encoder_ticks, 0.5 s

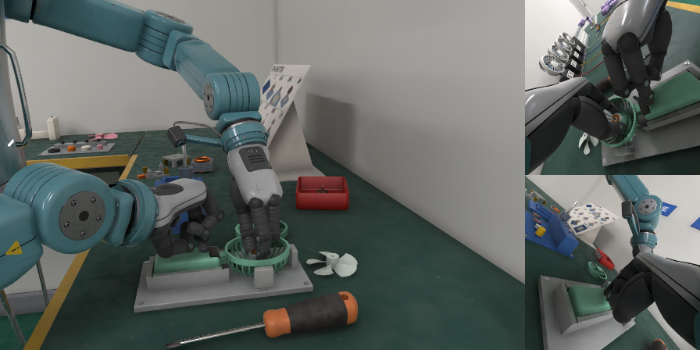R joints 1 28 -35 123 23 -33 -3, 381 -33 50, 34 37 -86, 60 62 51, 0, tips 21 44 80, 17 47 124, 6 44 74. L joints 79 20 -102 90 73 -36 0, 449 -32 36, 0 0 -100, -27 96 0, 9, tips 16 -30 124, 15 -62 125, 6 -45 63. Torso joints 316. Base. Camera 374 -543 278, 16 95 -26, 98 -17 -3
2057,2371,1645,3452,2308,1671,2013,0,21,44,80,17,47,124,6,44,74,2949,2279,890,3074,2877,1642,2048,9,16,-30,124,15,-62,125,6,-45,63,316,0,0,2048

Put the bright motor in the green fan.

2060,2369,1639,3424,2304,1669,2006,0,21,44,80,20,34,118,6,43,75,2943,2275,890,3063,2882,1645,2037,11,15,-27,125,15,-63,125,6,-45,63,315,0,0,2048
